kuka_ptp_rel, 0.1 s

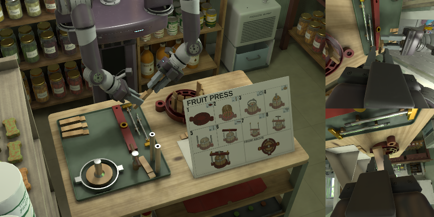R joints -2 30 48 83 77 46 21, 432 -19 1012, 4 71 -71, -100 1 -5, 24. L joints 3 37 21 105 74 48 -80, 428 47 1057, 3 -71 -70, -19 -69 69, 24. Torso joints 859. Base. Camera 1648 -334 2173, -68 23 -69, 32 95 1

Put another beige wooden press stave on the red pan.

R: GRIP(0.0)
L: PTP_REL {A1 -0.60, A2 0.44, A3 0.36, A4 -0.34, A5 1.04, A6 -0.21, A7 -0.38}
